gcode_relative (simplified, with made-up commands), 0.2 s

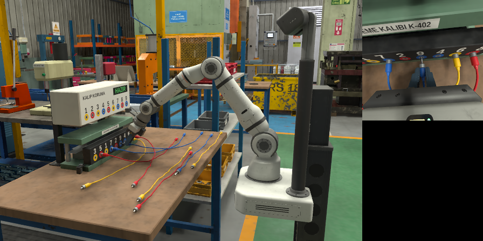R 734 -27 917, 54 -3 -84, -6 -100 -1, 14. Base. Camera 54 1419 1381, 26 -94 -22, -96 -26 -1

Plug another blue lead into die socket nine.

G91 G1 X9.0 Y-0.6 Z-0.5 A0.0 B0.0 C0.0 S0.0
